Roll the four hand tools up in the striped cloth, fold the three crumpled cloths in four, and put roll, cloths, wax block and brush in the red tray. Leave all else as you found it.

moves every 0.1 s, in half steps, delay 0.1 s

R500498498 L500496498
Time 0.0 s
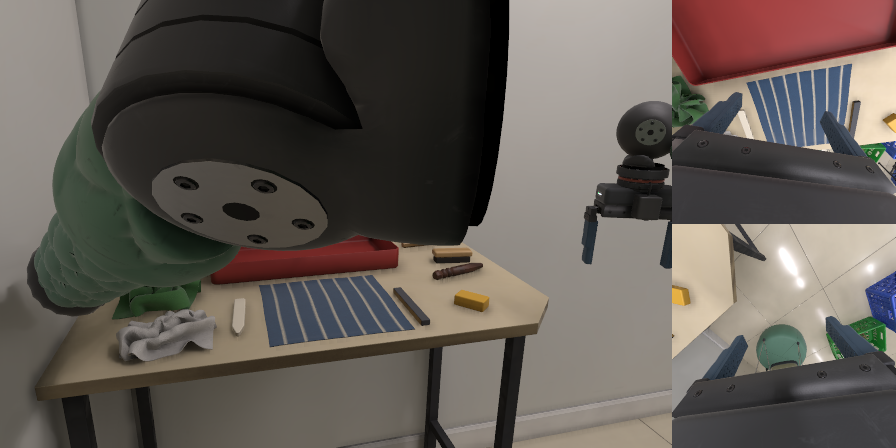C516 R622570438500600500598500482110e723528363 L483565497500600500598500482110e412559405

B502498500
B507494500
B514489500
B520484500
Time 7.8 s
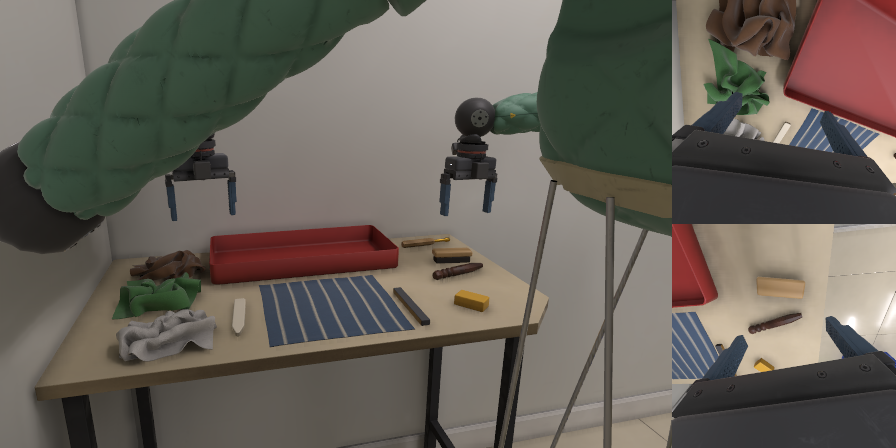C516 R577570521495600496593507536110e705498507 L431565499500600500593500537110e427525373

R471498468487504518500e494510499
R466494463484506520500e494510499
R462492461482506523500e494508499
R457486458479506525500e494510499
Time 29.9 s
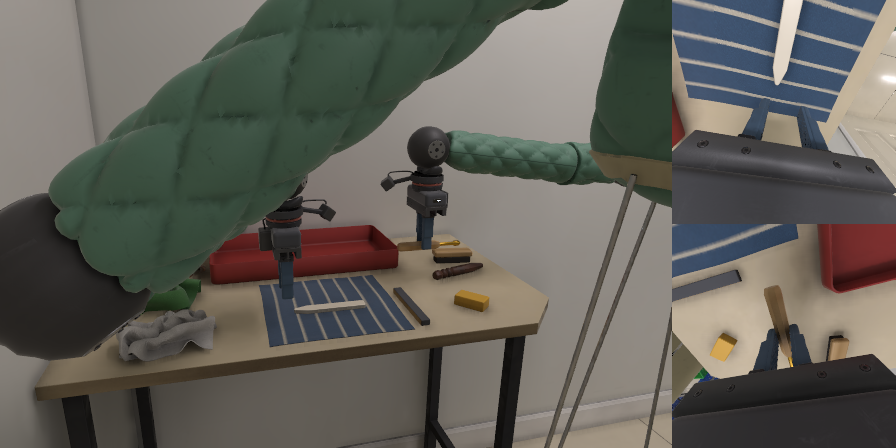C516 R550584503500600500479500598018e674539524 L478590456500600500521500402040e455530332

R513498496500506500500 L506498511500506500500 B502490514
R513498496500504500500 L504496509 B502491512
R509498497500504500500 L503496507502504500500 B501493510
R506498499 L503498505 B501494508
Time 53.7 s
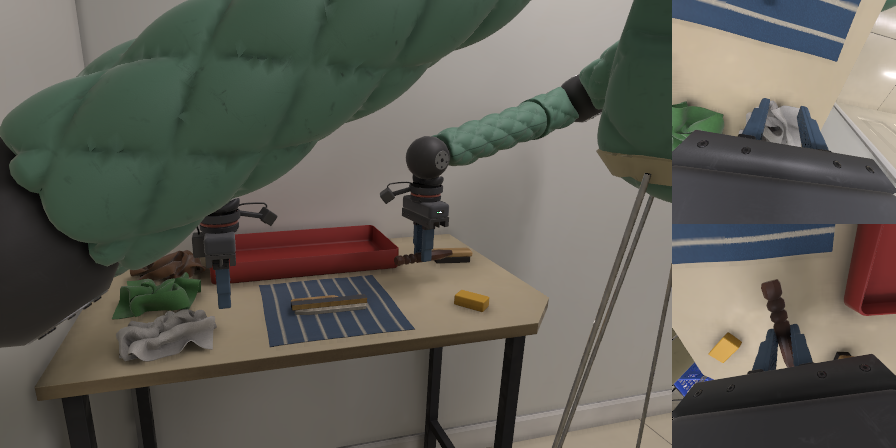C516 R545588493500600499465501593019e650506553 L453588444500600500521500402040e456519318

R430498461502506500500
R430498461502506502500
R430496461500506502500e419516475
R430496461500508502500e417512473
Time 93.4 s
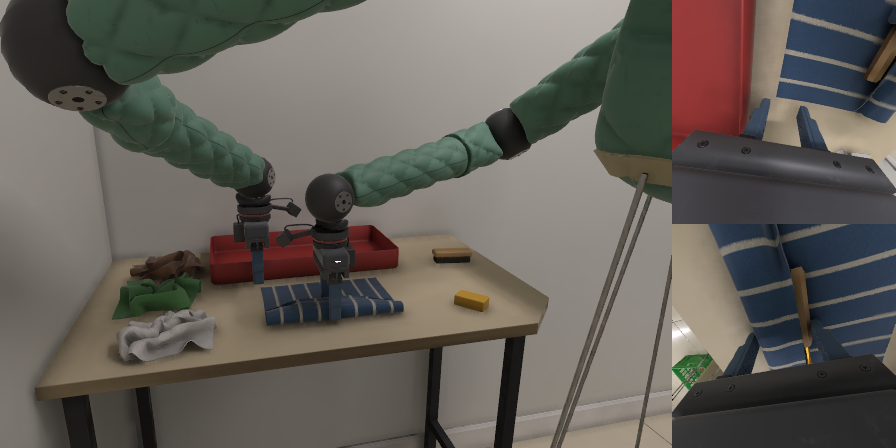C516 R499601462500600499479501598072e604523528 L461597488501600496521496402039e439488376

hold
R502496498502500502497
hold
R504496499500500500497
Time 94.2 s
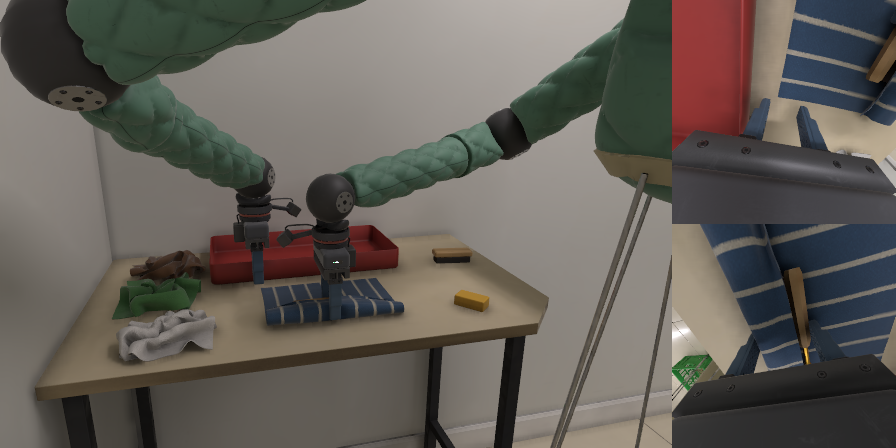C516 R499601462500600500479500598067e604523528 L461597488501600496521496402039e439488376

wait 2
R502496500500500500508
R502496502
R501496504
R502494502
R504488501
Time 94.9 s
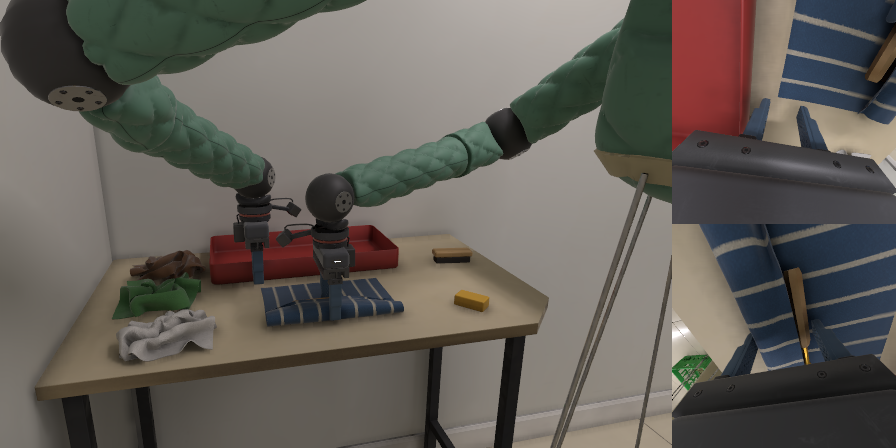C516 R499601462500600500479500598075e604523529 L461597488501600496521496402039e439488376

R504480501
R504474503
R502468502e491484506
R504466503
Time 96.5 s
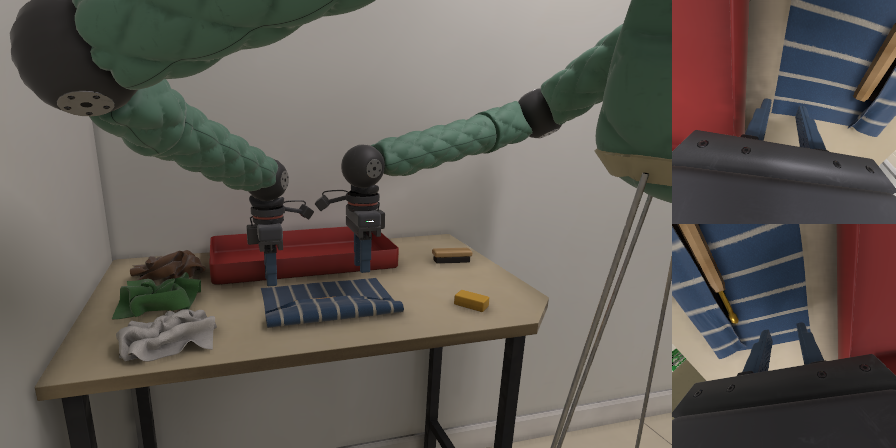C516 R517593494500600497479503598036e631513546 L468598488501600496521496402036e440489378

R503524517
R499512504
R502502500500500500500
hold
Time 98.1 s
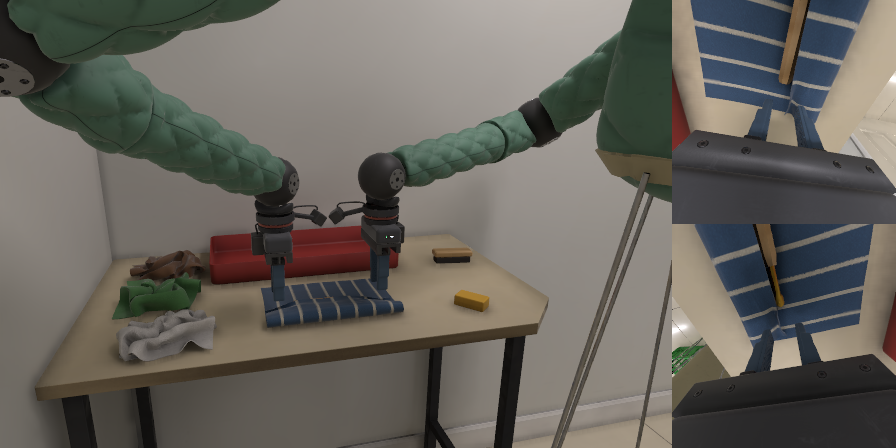C516 R523594472500600500479500598032e626519541 L475594460500600500520500402032e436484353

R503520494 L505520493
R504524501 L504524501
R504522501 L502522500
R502516498 L502516498
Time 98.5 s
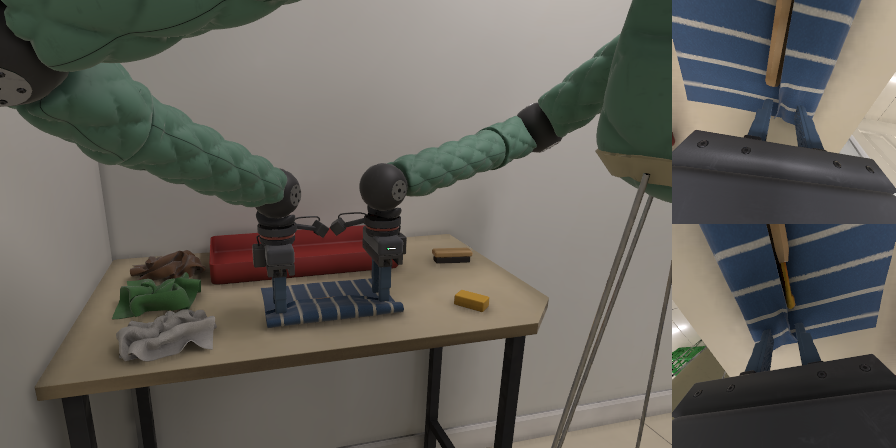C516 R524599469500600500479500598032e626522539 L475600458500600500521500402032e437487352

R502512498 L502510498
L502504498
hold
hold
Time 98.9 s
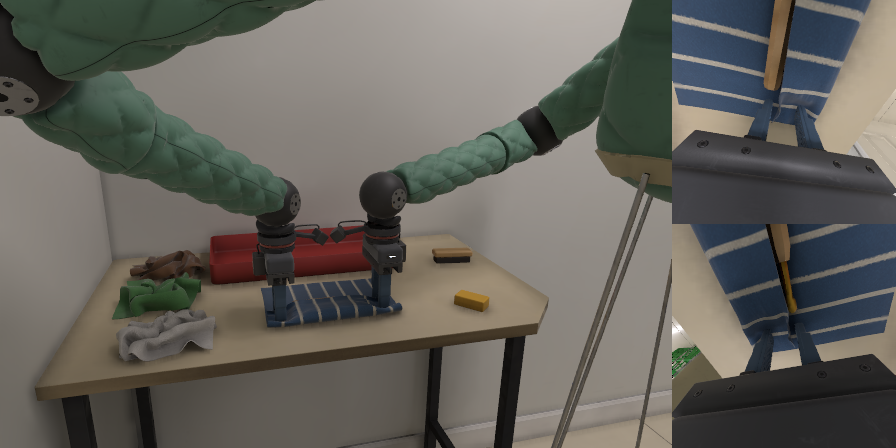C516 R524602469500600500479500598032e626523539 L475602457500600500521500402032e437488352

R502498500
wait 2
R502498498500500500494 L502496500500500500494
R503498496 L502496498
R505496495500500500488 L505498495500500500489
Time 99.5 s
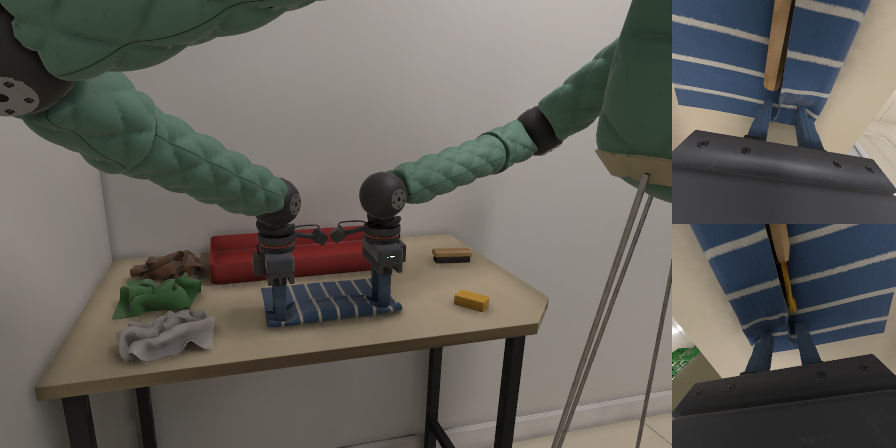C516 R524602469500600500479500598032e626523539 L475602458500600500521500402025e437488352

R505496495 L505498493
R503498494500500500494 L503496492500500500493
R503498494 L503496494
R503498494500500502493 L503498494500500500493
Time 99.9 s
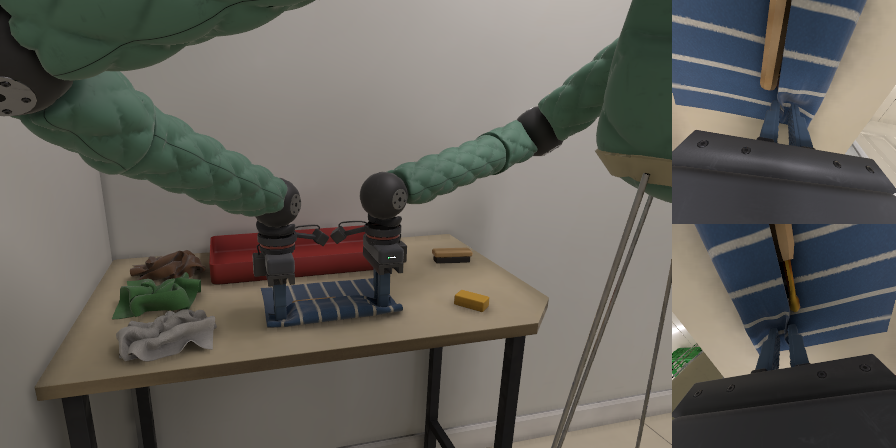C516 R524602468500600500479501598014e626523538 L475602456500600500521500402013e437488351

R503498492500500502493 L505498493500500500494
R505498493500500500495 L504498491500500502495
R503496494 L503500492
R503496496
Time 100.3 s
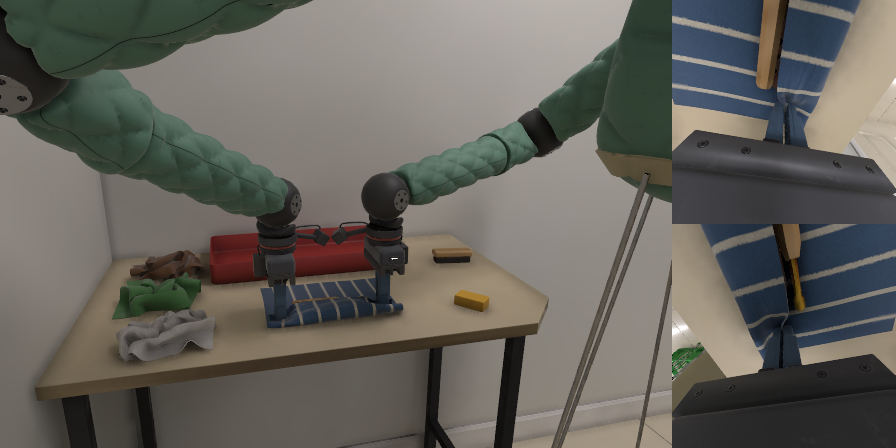C516 R524602466500600499479501598002e626524538 L476602455500600500521500402003e437488350

hold
hold
hold
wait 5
R502490498 L502494498
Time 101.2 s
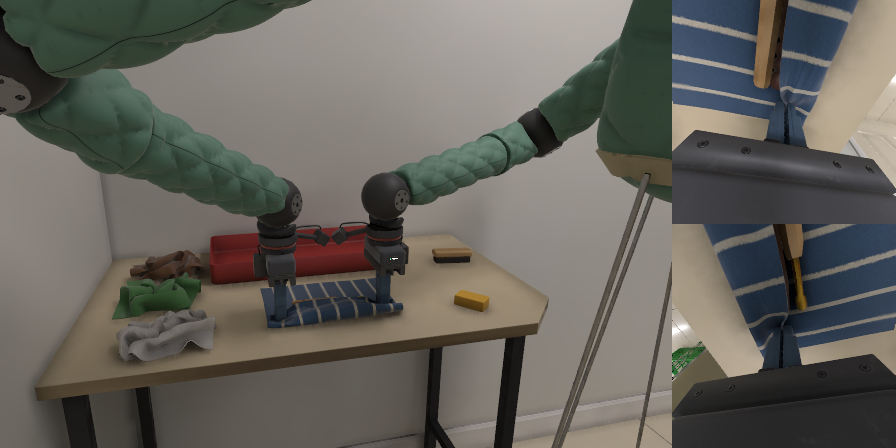C516 R524602466500600499479501598002e626524538 L476602455500600500521500402003e437488350

R503482496 L503486496
R505474495 L503476496
R506470491502500500500 L503468496
R506468487504500501500 L504466491504500501500
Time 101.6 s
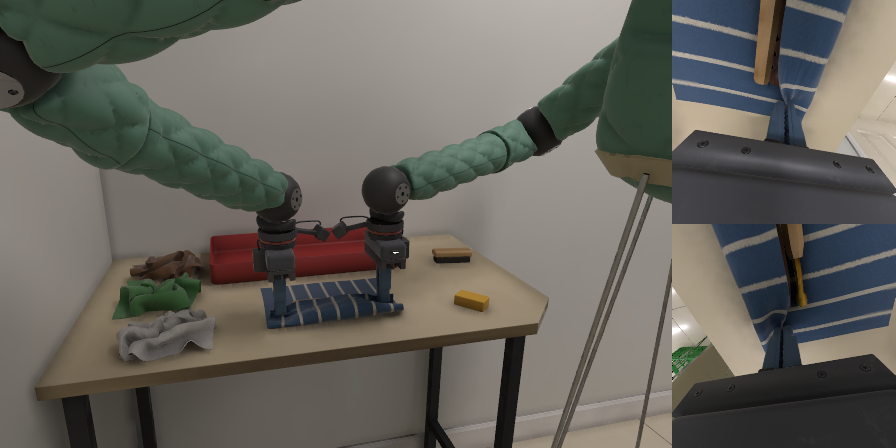C516 R525597465500600500479500598002e625522539 L476597454500600500521500402002e437486348

R507468485506500501500 L505468485506500501500e497486481
R508470479510500502500 L506470481510500502500e497482473
R509472475512500502500 L506472479512500502500
R507476473514500502500 L507476475514500502500
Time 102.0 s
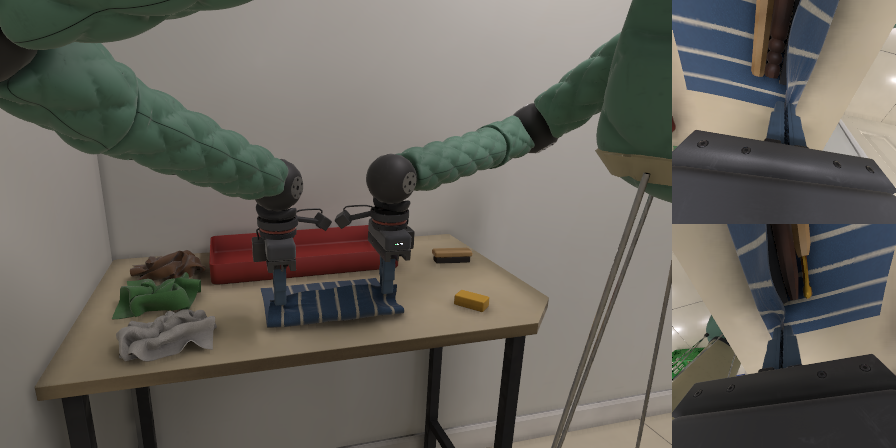C516 R526591461498600507479493598002e622521538 L476591450499600507521507402002e436482340

R507482473516500503500e465494492 L509480471516500503500
R507488471518500503500 L510488469516500503500
R508494469518500503500 L510494469516500503500
R509494471515500505500 L507496471515500505500
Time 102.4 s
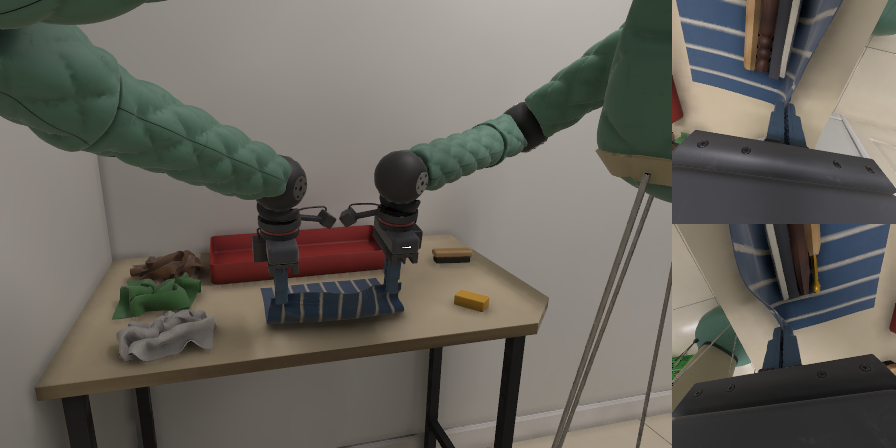C516 R527588455496598519480480596002e614521535 L478589443496598519520519404002e437480328

R509492475513500504500 L508492477515500505500
R507492485512500502500 L507490485512500502500
R505492493508500501500 L506490491508500501500
R502488498502500500500 L502488498502500500500
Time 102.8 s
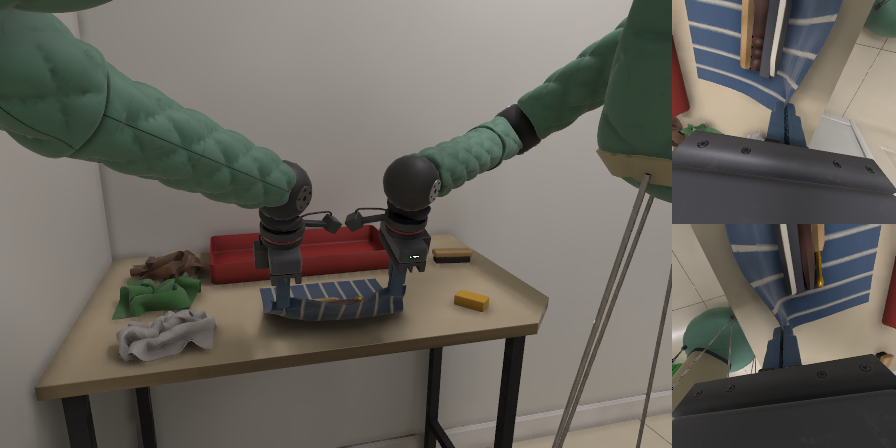C516 R528587451494596528480472594002e610522533 L479587440494596528520528406002e439480320

R501486504494500499500 L501486504494500499500
R500486510486500498500 L500484510486500498500
R501484514480500496500 L499482516480500496500
R499482518476500496500 L498482520476500496500
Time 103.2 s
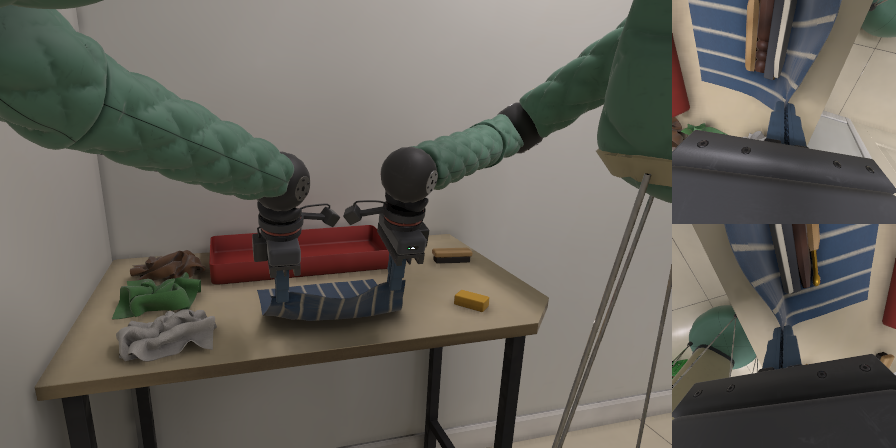C516 R527584453496598519480481596002e614521536 L478585442496598519520519404002e438478325

R498484520476500496500 L498484520476500496500
R498486520476500496500 L498486520476500496500
R498488520478500496500e527490517 L498486520476500496500
R499490516480500496500 L499488516480500496500
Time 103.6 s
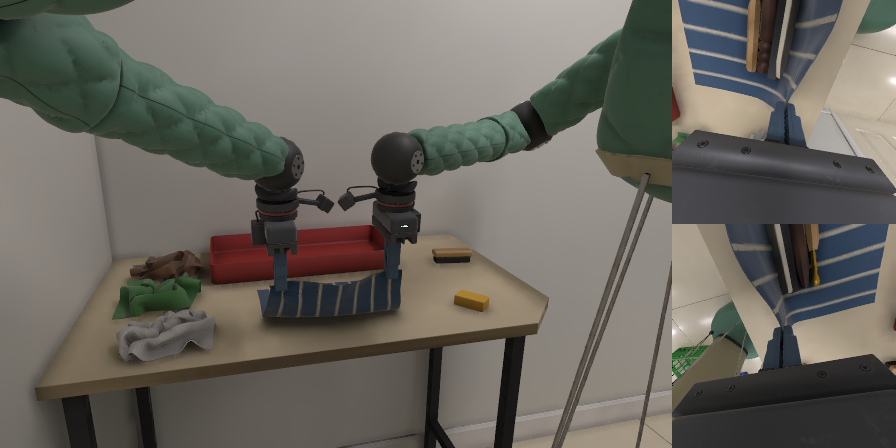C516 R526582457500600501479499598002e621519539 L477582446500600501521501402002e436478337

R500492512486500498500 L500490510486500498500
L501494504
R502496500498500500500
hold
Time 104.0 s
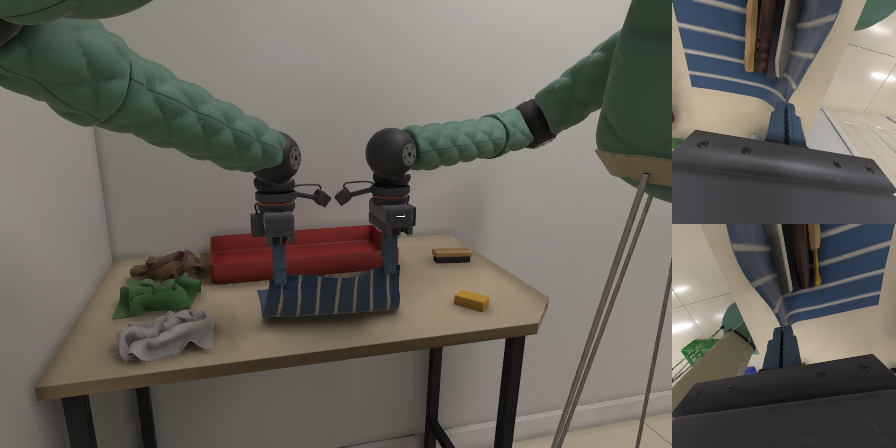C516 R526581459501600495479505598002e623519540 L477581448501600495521495402002e435478341

hold
hold
hold
hold
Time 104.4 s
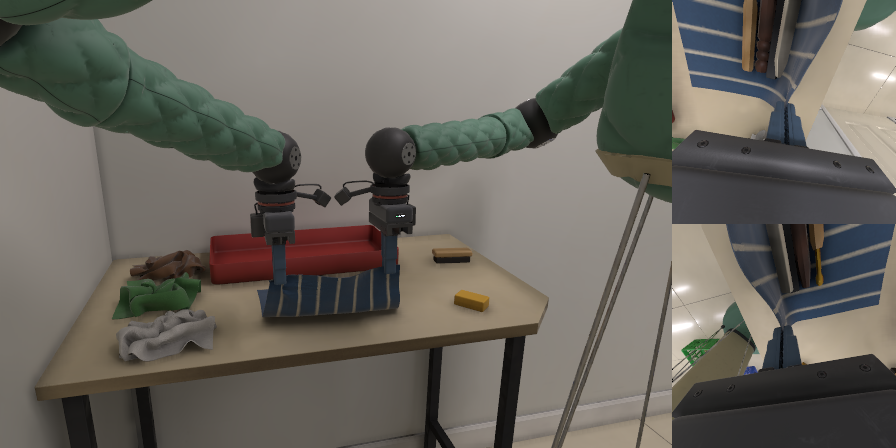C516 R526581459501600495479505598002e624519541 L477581448501600495521495402002e435478342

R504500501
hold
hold
hold
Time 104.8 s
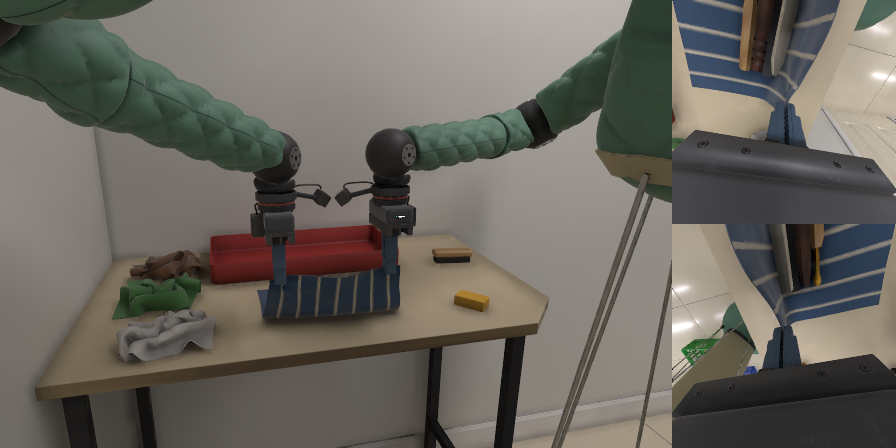C516 R526581459501600495479505598002e624519541 L477581448501600495521495402002e435478341

hold
hold
hold
hold
hold
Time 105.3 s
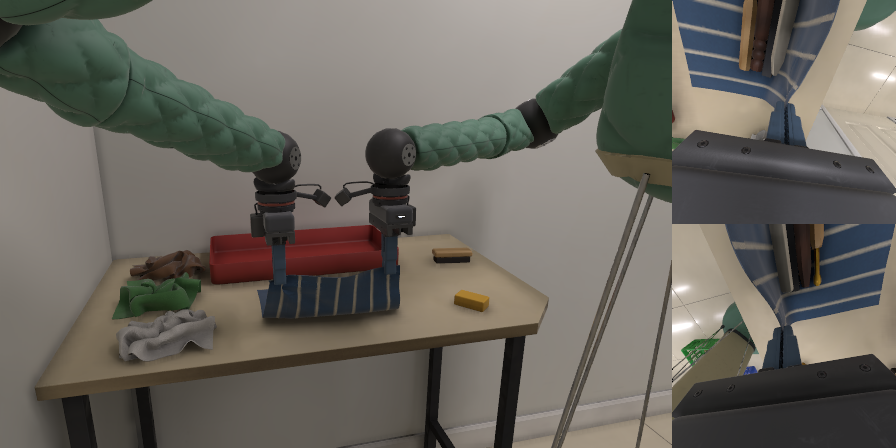C516 R526581459501600495479505598002e624519541 L477581448501600495521495402002e435478341

hold
hold
hold
hold
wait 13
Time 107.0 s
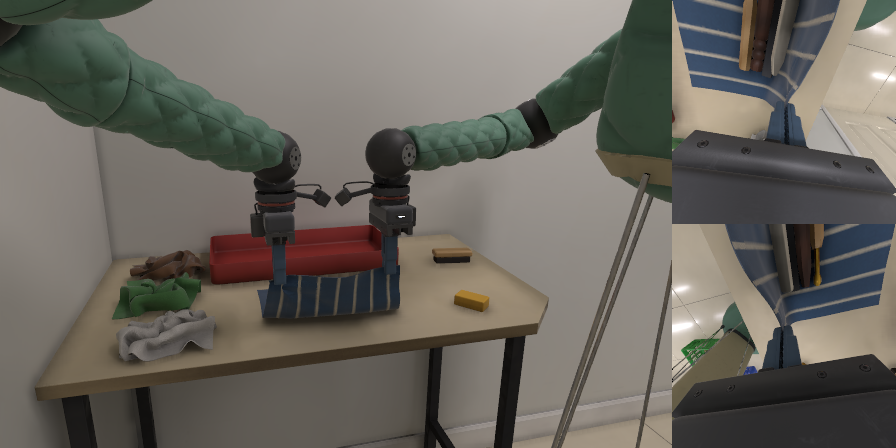C516 R526581459501600495479505598002e624519541 L477581448501600495521495402002e435478341

hold
hold
hold
hold
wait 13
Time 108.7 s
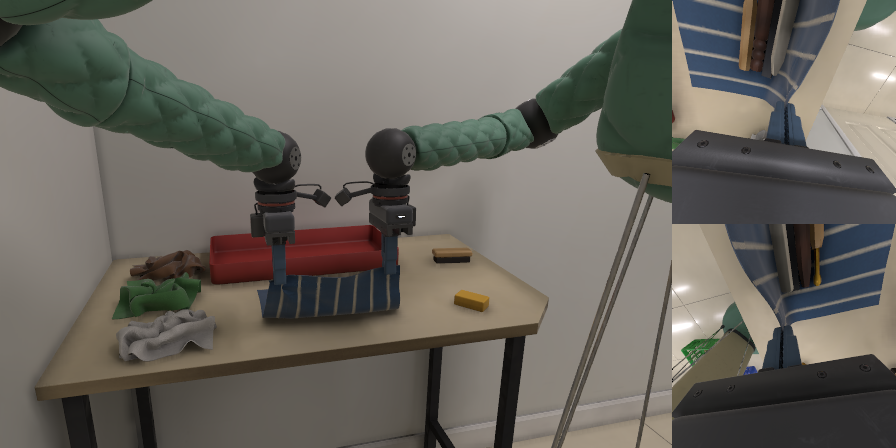C516 R526581459501600495479505598002e624519541 L477581448501600495521495402002e435478341

hold
hold
hold
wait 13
R502496502498500500500 L501494506496500499500
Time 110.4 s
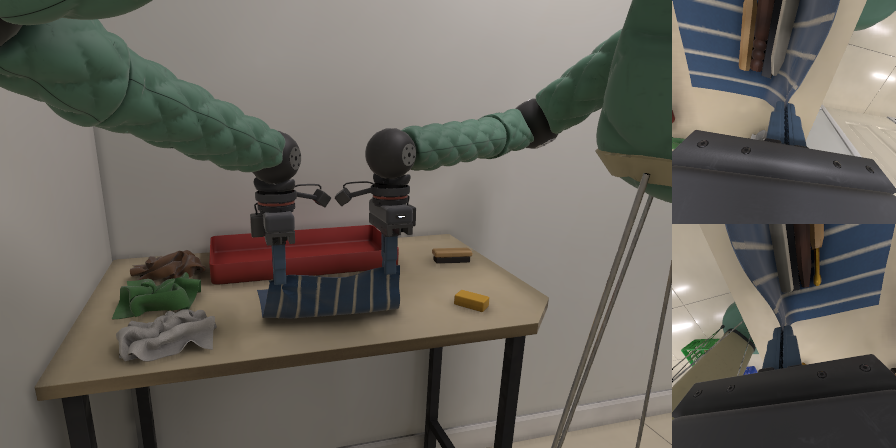C516 R526581459501600495479505598002e624519541 L477581448501600495521495402002e435478341

R503492509494500499500 L500492512492500499500
R501492514488500498500 L497490518488500498500e497496548
R500492520484500497500 L496490522486500498500
R498494522482500497500 L497494526484500497500
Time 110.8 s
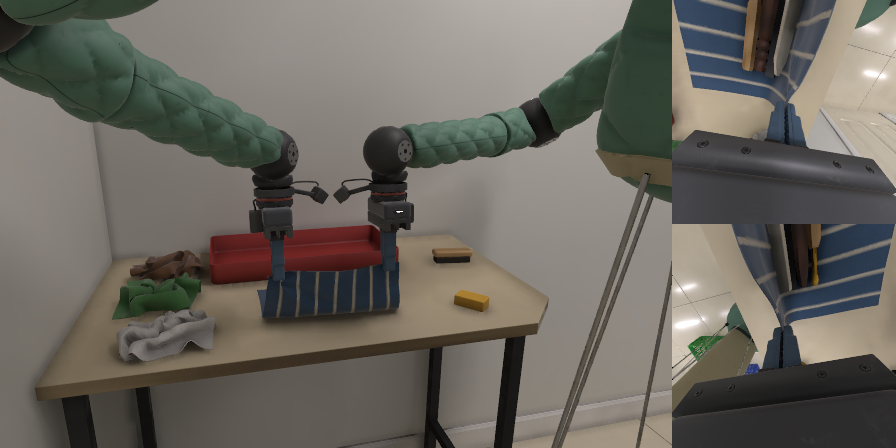C516 R526580462503599487479513597002e627518542 L476580452503599488521487403002e434477349

R498498524482500497500 L499498526482500497500
R497502528482500497500 L497500528482500499500
R497504526484500497500 L495504526482500499500
R498506522486502498500 L498506522486500498500
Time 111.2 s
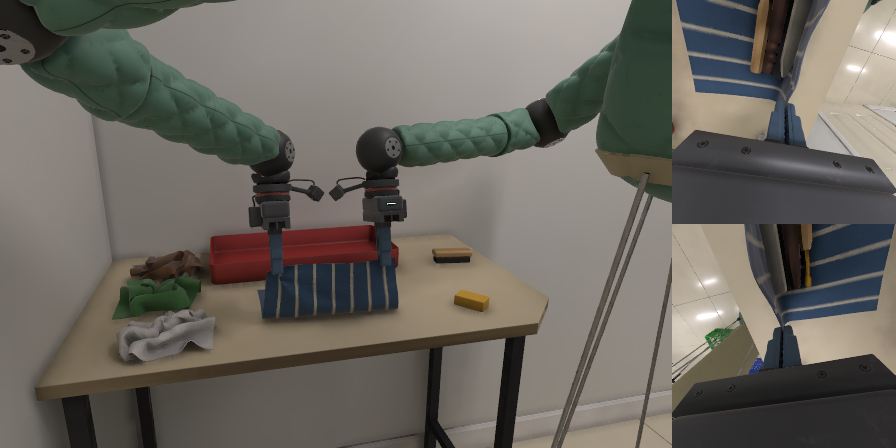C516 R525581467505597476480525595002e631518543 L475581457505597476520476405002e435478358

R499504516490502500500 L499504516490500498500
R501502508494500499500
hold
L502496498500500500500
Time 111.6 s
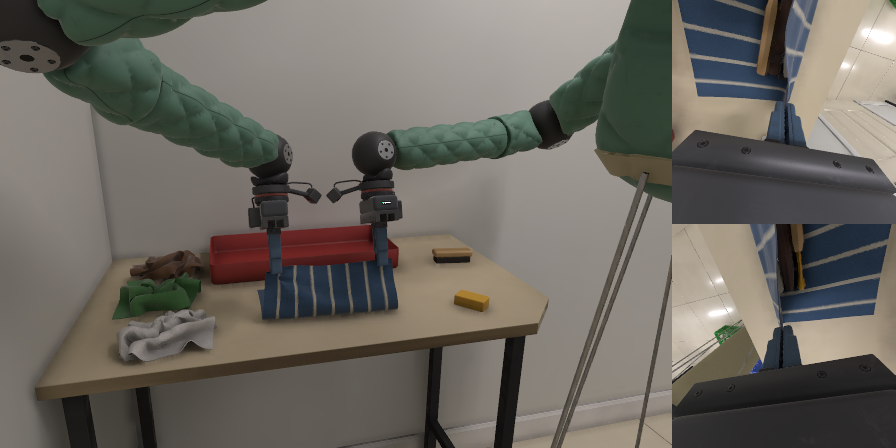C516 R524582470506595469480532593002e633519543 L474582460506595470520469407002e436479365

hold
hold
hold
R503496494504500501500 L505496495504500501500
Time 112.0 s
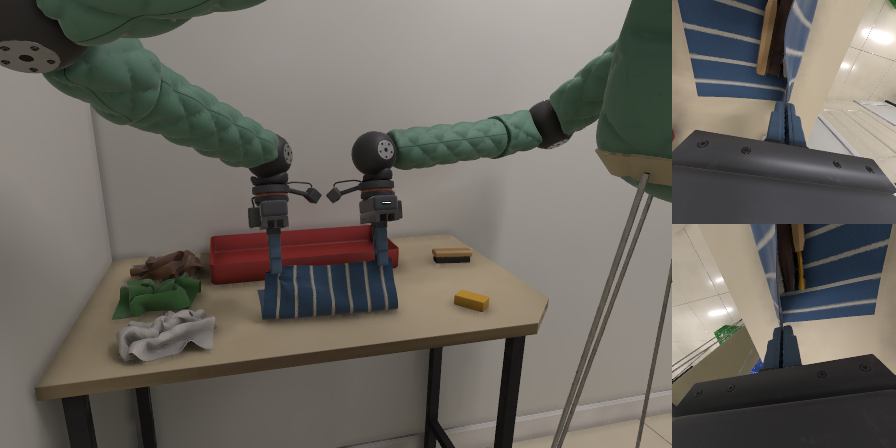C516 R524582470506595469480531593002e633519543 L474582460506595470520469407002e436479366

R504496489510500502500 L506496487508500501500
R504494480513500504500 L506496477514500502500
R505494474517500505500 L507494471517500505500
R505496472518500503500 L510494469519500506500
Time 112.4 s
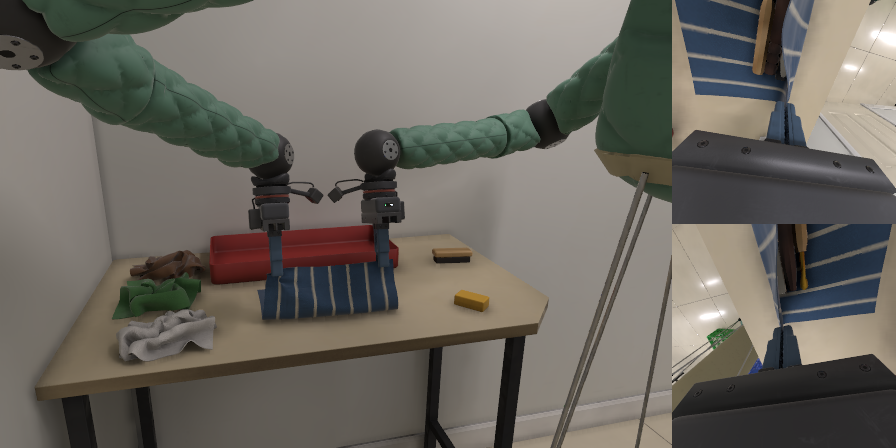C516 R524582467504598479480521596002e630519542 L475582455504598479520479404002e435478356

R505498470518500503500 L509496471518500503500
R507498471520500504500 L509500471518500503500
R510500469520500504500 L510502469518500503500
R510504469518500503500 L510502467518500503500
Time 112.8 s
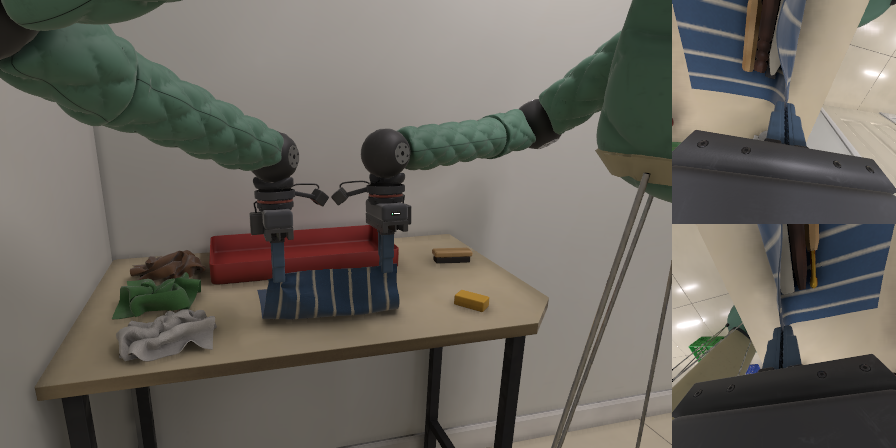C516 R525582460502600493480507598002e624519540 L477582449502600493521493402002e435478344

R510506469517500505500 L508504467519500506500e503494452
R508508469519500506500e462502485 L508508469519500506500e505498452
R508510469520500504500 L509510471518500503500
R509512471520500504500 L509514471520500504500
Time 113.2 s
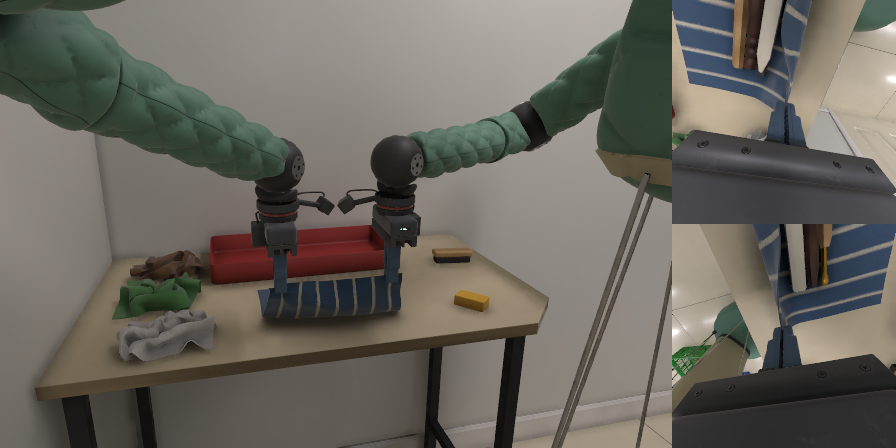C516 R527584453498600507480493598002e617520537 L478584442498600507521507402002e436478331

R509516473520500504500 L507516473520500504500
R509518475520500504500 L509518475518500503500
R506520477517500505500 L508520477517500505500
R507522481517500505500 L506520479519500506500
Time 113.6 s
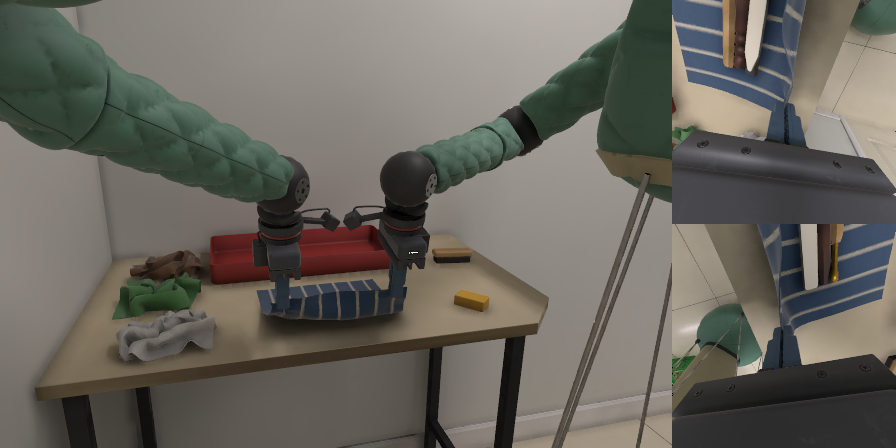C516 R528589448495598521480478596002e611523532 L479589437495598521520522404002e439479321

R507524481518500503500 L507522481520500504500
R505522485518500503500 L507522483518500503500
R504522487516500503500 L504522487515500505500
R506520489514498502500 L504520489513500504500
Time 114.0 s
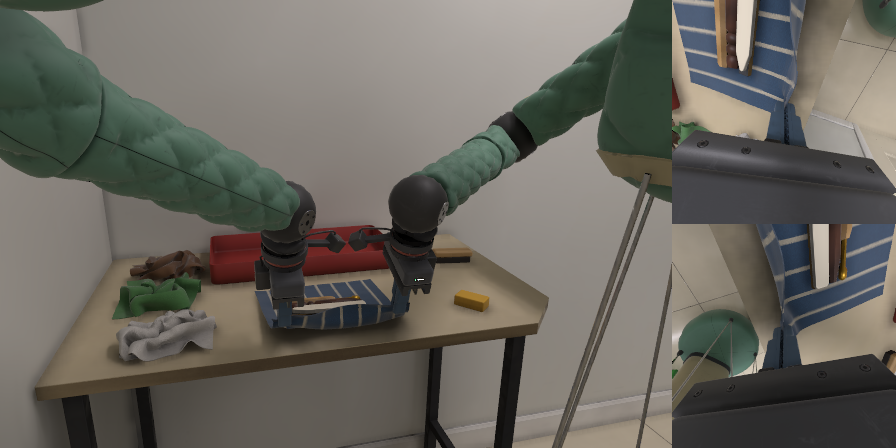C516 R529594444493594534481466592002e605526527 L480594433493594534519535408002e441481313

R506520491513498504500 L504520491514500502500
R503518494513500504500 L503518494512500502500
R503516494512500502500 L505516495512500502500
R503510496508500501500e482500489 L505510497510500502500
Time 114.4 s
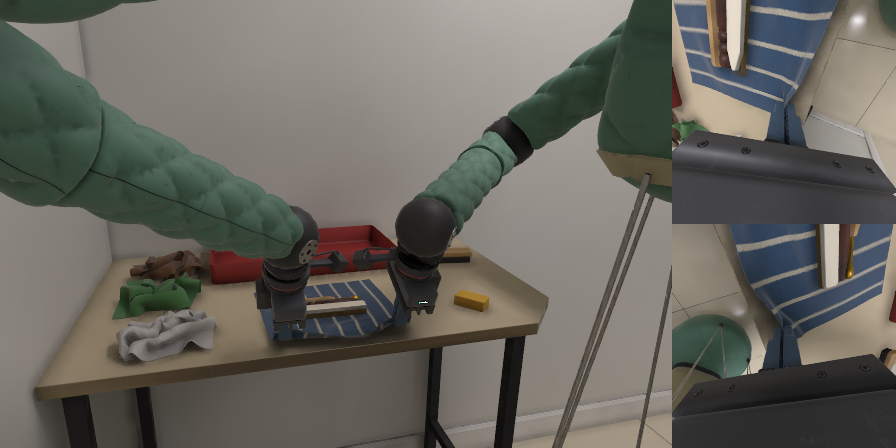C516 R529599443491590543481456588002e601528523 L480599432491590543519544412002e443484309

R502508498506500501520 L503506496506500503519
R502504498504500501500 L502502498504500503500
R505500497 L502500498
hold
